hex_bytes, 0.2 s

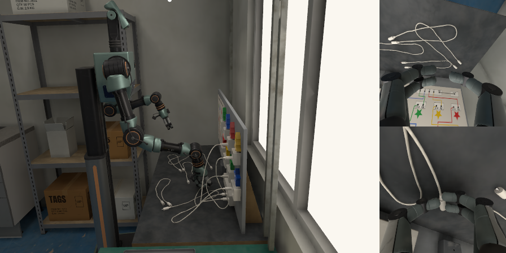R 51 727 1366, 17 97 19, -73 0 68, 4, tips 0 -13 129, 12 6 130, -12 11 131. L -148 520 1830, 37 93 5, -12 0 99, 21, tips 0 20 129, 12 -19 131, -12 -19 131. Base. Camera 740, -1 27 96, 100 3 0

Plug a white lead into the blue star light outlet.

7CF7FE72F800800800FFF8007DA82780083183080082681A800800800800800800D45800800800800800800800800800800800800
